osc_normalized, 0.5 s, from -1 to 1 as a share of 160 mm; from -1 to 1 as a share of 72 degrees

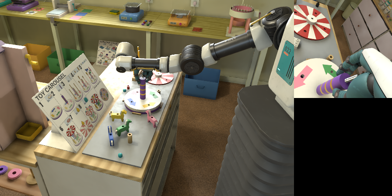R 457 -515 949, 0 -1 -100, -88 -47 0, 24, tips 16 26 124, 24 64 125, 6 66 125, -10 43 56, -22 42 50. Base. Camera 559 623 1652, -9 -81 -58, -99 11 0

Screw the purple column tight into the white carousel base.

[-0.004, 0.004, 0.004, 0.000, 0.000, 0.000, 0.40, 0.011, -0.085, 0.014, 0.008, 0.056, 0.010, 0.000, 0.038, 0.007, 0.000, 0.000, 0.000, 0.000, 0.000, 0.000, 0.000, 0.000, 0.000]
